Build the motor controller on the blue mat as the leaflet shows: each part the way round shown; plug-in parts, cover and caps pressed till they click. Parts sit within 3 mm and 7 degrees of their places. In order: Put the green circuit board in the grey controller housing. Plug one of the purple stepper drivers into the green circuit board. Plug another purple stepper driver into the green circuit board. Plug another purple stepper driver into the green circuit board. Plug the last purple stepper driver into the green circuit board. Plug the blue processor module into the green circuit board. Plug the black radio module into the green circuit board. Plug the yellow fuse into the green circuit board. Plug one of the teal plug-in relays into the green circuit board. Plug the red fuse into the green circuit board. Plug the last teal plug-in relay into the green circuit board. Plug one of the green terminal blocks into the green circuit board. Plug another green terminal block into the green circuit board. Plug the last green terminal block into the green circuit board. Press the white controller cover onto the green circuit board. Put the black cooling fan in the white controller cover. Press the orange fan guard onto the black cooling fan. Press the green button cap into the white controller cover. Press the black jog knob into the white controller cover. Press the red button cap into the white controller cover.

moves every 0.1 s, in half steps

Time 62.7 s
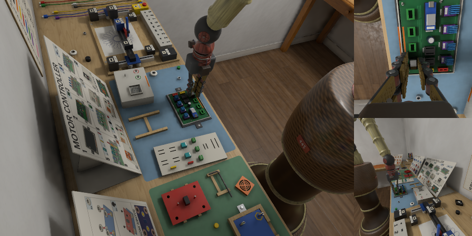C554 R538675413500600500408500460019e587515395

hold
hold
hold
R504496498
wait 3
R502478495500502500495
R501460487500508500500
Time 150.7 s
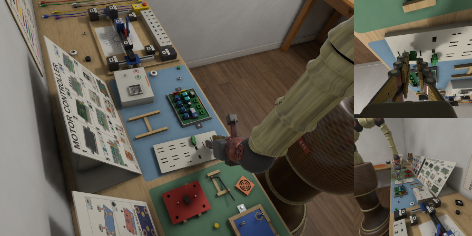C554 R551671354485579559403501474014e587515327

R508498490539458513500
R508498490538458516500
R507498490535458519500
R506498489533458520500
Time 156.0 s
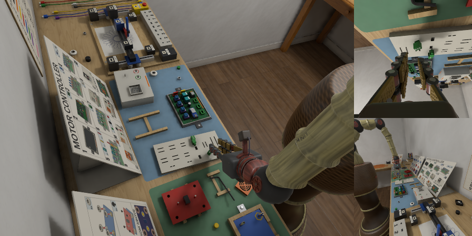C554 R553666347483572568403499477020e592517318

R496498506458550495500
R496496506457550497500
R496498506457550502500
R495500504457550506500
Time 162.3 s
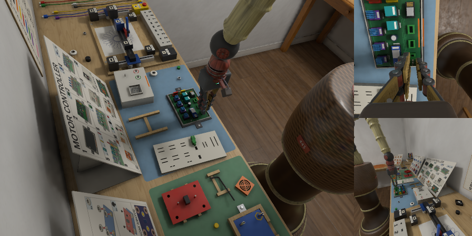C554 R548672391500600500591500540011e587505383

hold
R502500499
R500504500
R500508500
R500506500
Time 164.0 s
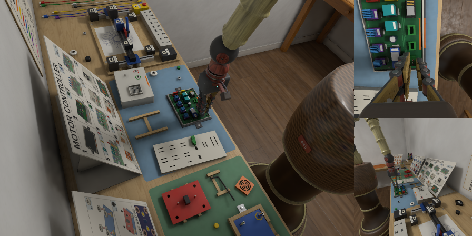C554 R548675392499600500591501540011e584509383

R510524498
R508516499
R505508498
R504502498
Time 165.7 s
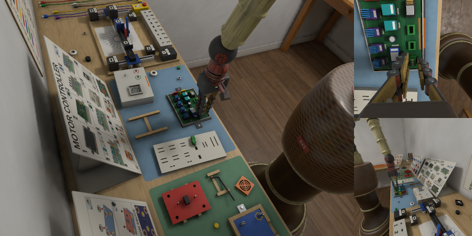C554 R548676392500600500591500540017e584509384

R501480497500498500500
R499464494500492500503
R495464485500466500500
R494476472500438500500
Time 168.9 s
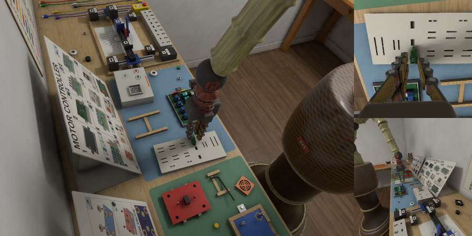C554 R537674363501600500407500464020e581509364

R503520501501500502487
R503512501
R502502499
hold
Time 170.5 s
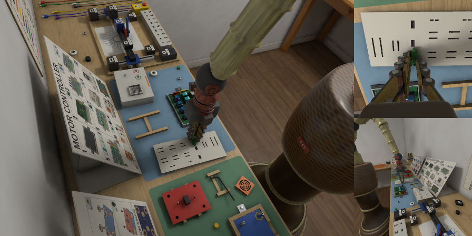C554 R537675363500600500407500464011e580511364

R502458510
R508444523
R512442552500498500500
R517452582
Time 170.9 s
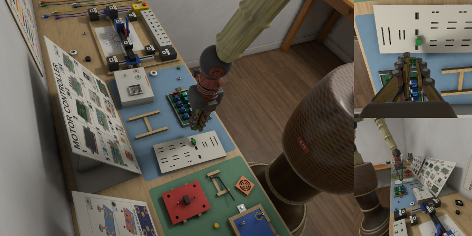C554 R538665370499600500407499463011e585504367

R522472602501496497500
R521490609502496499500
R522506602502496499500
R520518589
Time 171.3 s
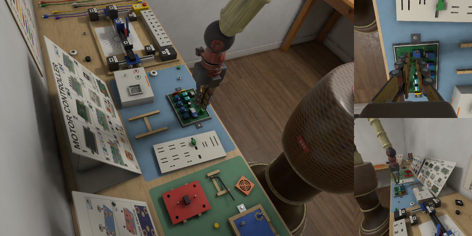C554 R542664392500600499408500461011e589501381

R517528567
R512536545503498501500
R505534522
R505528506
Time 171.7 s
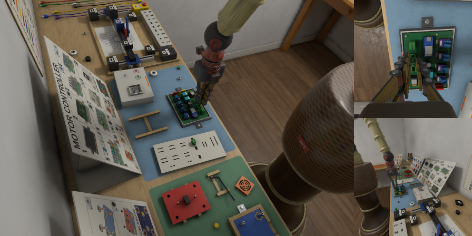C554 R544672400500600500408500460011e587507388

R502512499
R504502498
hold
hold
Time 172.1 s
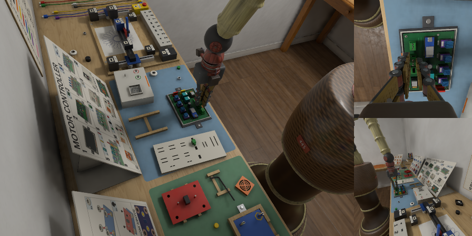C554 R544673400500600500408500460011e586508388

R502498499500498500500
R502500499
R502502499500498500500
R504504498
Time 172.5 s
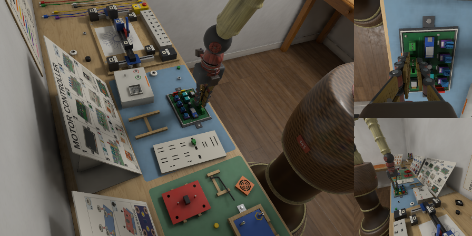C554 R544674400500600500409500459011e585509388

R504506498
R504508498
R505512498
R507518497
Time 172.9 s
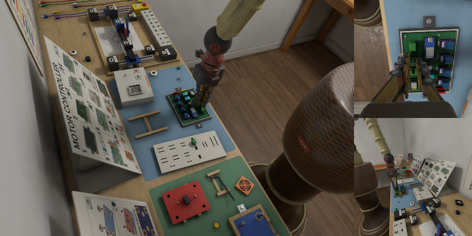C554 R544675400500600500409500459011e585509388

R509520496
R510522498
R512526497
R512530497
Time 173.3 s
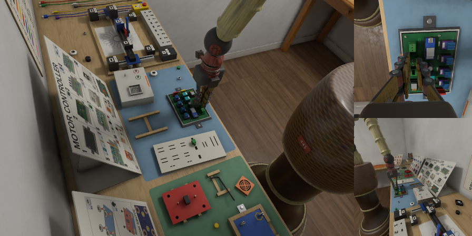C554 R544675400499600500409499459011e584510389

R512532497
R512530497
R510524498
R508516499
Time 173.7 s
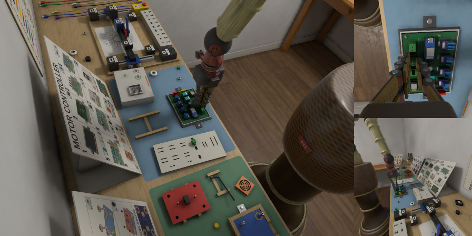C554 R544675400499600500409499459011e584511389

R505508498
R504502498
R504500498
hold
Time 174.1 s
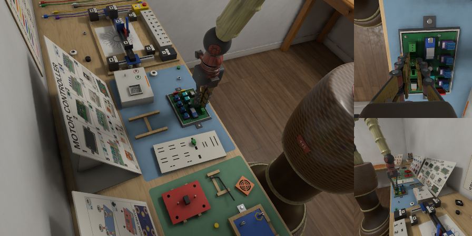C554 R544675400500600500409500458011e585510388

hold
R504500498500500500510
R504500498500500500506
hold
hold
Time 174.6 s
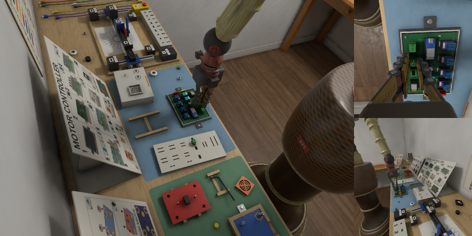C554 R544676400500600500409500458018e584510388

hold
hold
hold
hold
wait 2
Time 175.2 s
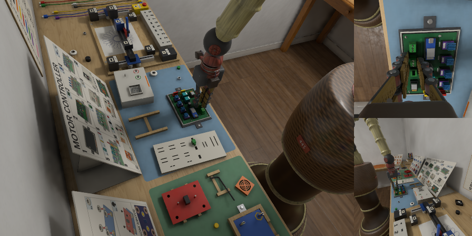C554 R544676400500600500409500458017e584510388

R502482499
R502466495500500500505
R497454473496500500500
R492456449491502495500
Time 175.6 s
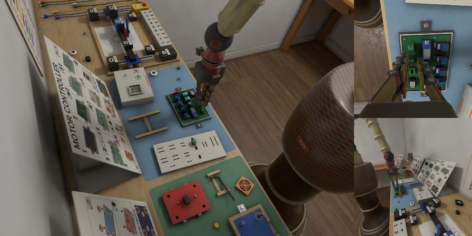C554 R544669397500600498409499459017e587506387

R485466423486502493500
R483482409483504492500
R481494403481504491500
R481498403479504492500
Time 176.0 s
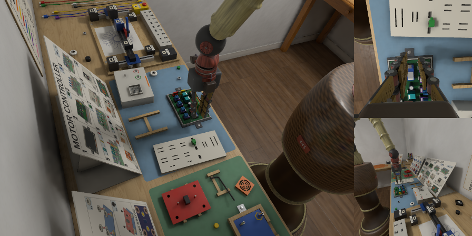C554 R540666379506599487408501461022e585505380

R482500405480502494500
R484506411482502495500
R490516434487502495500
R496522462
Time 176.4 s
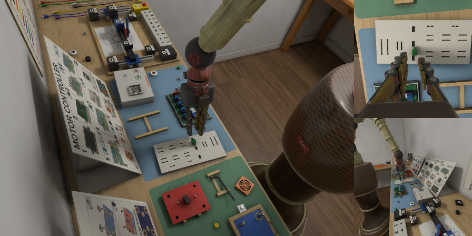C554 R536669363510597478407501462022e581510374

R500516485496502500500
hold
hold
hold
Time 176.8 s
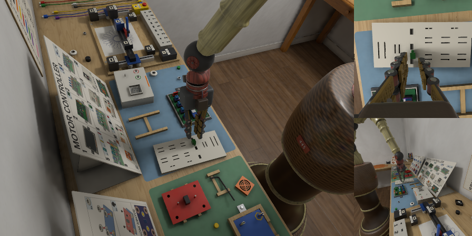C554 R536670362510597476407500463022e580512374

R504508498500498500500
R503518497
R504524498
R502520499498500501486
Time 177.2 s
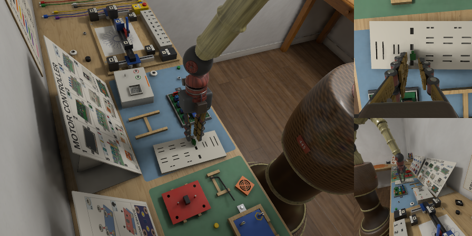C554 R536674362510597476407501462022e578514374

R502512499
R504504498500500500500
hold
R504498498
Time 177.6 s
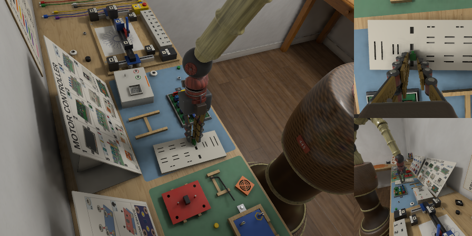C554 R536676362510596476407500462013e578516374

hold
hold
hold
hold
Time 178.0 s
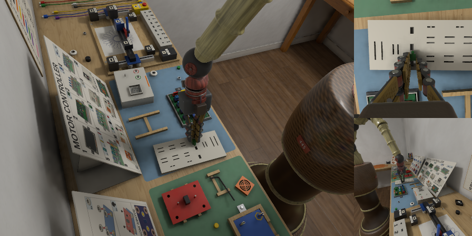C554 R536676362510596476407501462011e578516374

R502484499500500500490
R504472498503500501500
R508472494514500507500
R515482489526498510500
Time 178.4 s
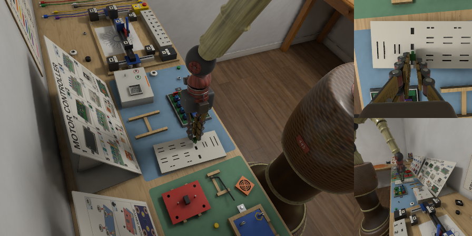C554 R537672362508598481407500462011e580512372

R516490486534498513500
R509494487537498514500
R508498490534498513500
R507496490533498514500
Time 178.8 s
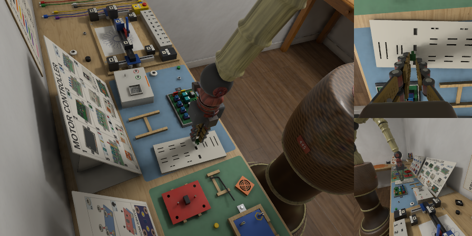C554 R539672360499600506408501461010e583507360

R506496495530498513500
R508496494533498514500
R509496496540498517500
R510496493546498519500
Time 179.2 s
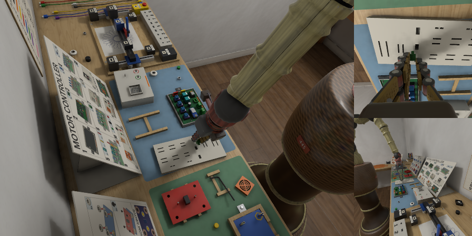C554 R540671359488595530409501459010e589509349

R509496491547498521500
R508496494545498522500
R506496495545498522500
R509496496547498521500
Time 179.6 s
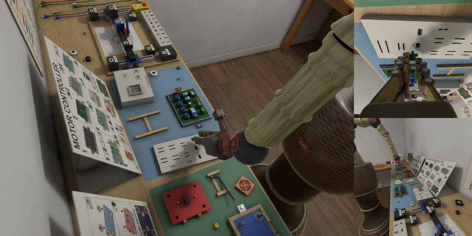C554 R541671357474578558409501458010e595519335

R511498495547498521500
R511498495545496522500
R511498495544496520500
R513500494541498519500
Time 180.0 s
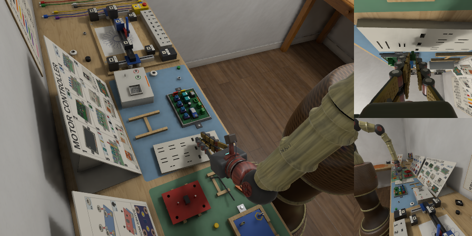C554 R543671355463552577410501456010e596533320

R514506496533498516500
R510508498523498512500
R505506502511500506500
hold
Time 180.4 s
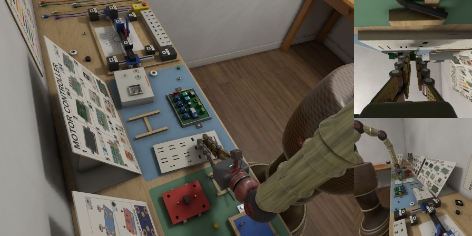C554 R544673354460538583410501456010e595546313

hold
hold
R503496501
Re506512504
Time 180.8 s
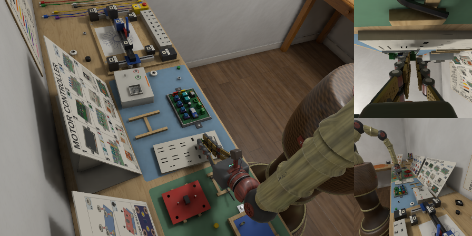C554 R544672354460538583410501456010e595546313

R503502501505500502500
R504508500511500506500
R504510500
R502506499503500503500
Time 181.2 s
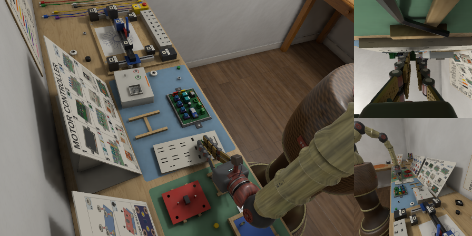C554 R544674353459532585410501456010e596551311

hold
R502498505500500500500
hold
hold
hold
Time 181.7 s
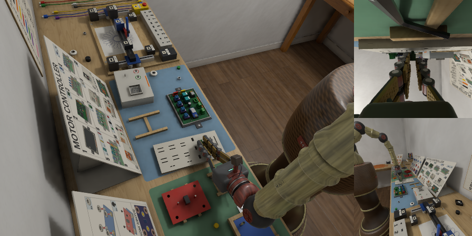C554 R544674353459532585410501456010e596552311

hold
hold
R500498504
hold
hold
hold
R501498502500500500512
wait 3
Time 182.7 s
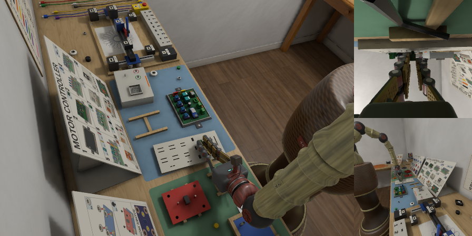C554 R544674354459532586410501456014e595552311

hold
hold
hold
hold
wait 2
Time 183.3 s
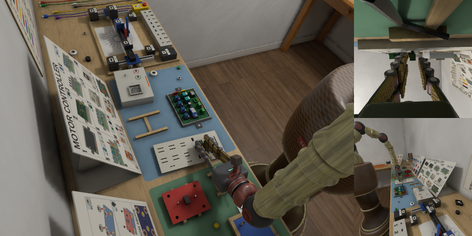C554 R544674354459532586410501456023e595552311

R502480504
R502464504498500501500
R502458504489500496500
R502466504480500489500
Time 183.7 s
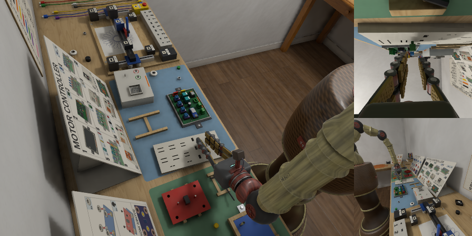C554 R544669354459537584410501456023e597545313

R500476504467500486500
R499486507459502481500
R499492507455502478500
R497494508455502478500
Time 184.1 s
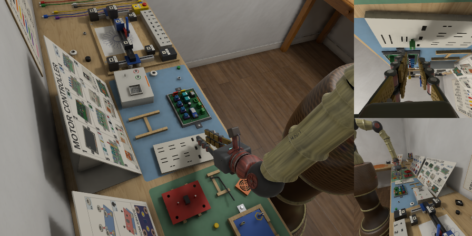C554 R544667355467563570410501456023e599527323

R499498507455502478500
R499498507453502479500
R499496507453500479500
R500498509455500478500
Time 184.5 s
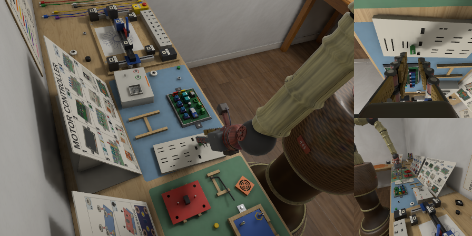C554 R544667356478586545410500457023e599513337

R500498509455500478500
R499500507455502478500
R497502508461502480500
R499504507467500484500
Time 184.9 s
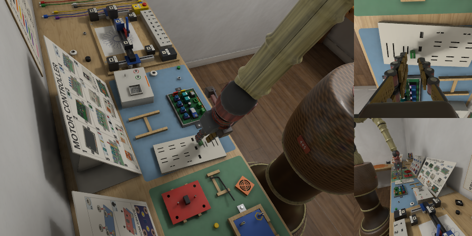C554 R543667357492598518409501458023e592504350

R501506506470500487500
R502508505473500488500
R503512503478500490500
R503510501486500493500
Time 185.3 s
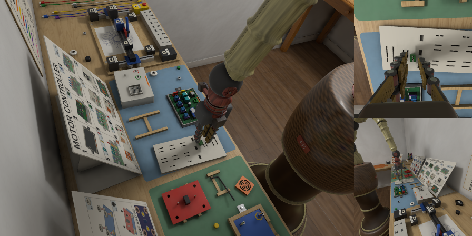C554 R543670358499600501409500458023e584503359

hold
hold
hold
hold
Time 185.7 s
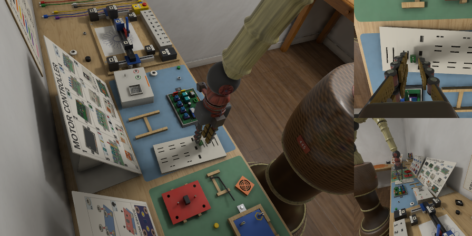C554 R543670358500600500409500458023e584504360

hold
R504496498
hold
hold
hold
